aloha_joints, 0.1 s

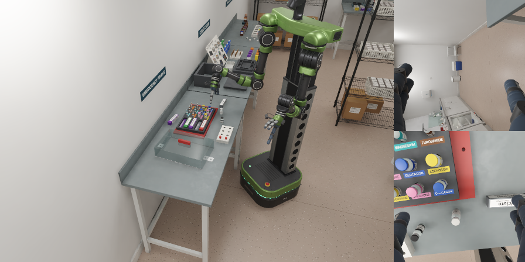R joints 30 -1 117 38 -98 121, 445 -349 136, 1 0 -100, -75 -66 -1, 126, tips 0 -80 142, 12 79 144, -12 80 143. L joints 25 0 135 -1 -104 -2, 528 430 318, 86 40 -33, -31 -11 -94, 126, tips 0 75 145, 12 -74 147, -12 -74 147. Torso joints 736. Base. Camera 1481 1421 1364, -35 -71 -61, -89 45 -2
[0.437, -0.006, 2.360, -0.017, -1.812, -0.029, 1.00, 0.000, 0.075, 0.145, 0.012, -0.074, 0.147, -0.012, -0.074, 0.147, 0.518, -0.018, 2.045, 0.670, -1.718, 2.104, 1.00, 0.000, -0.080, 0.142, 0.012, 0.079, 0.144, -0.012, 0.080, 0.143, 0.736, 0.000, 0.000, 0.000]

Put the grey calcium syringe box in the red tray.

[0.436, -0.006, 2.359, -0.017, -1.812, -0.028, 1.00, 0.000, 0.075, 0.145, 0.012, -0.074, 0.147, -0.012, -0.074, 0.147, 0.689, -0.120, 2.115, 0.705, -1.791, 1.972, 1.00, 0.000, -0.080, 0.142, 0.012, 0.080, 0.144, -0.012, 0.079, 0.143, 0.736, 0.000, 0.000, 0.000]
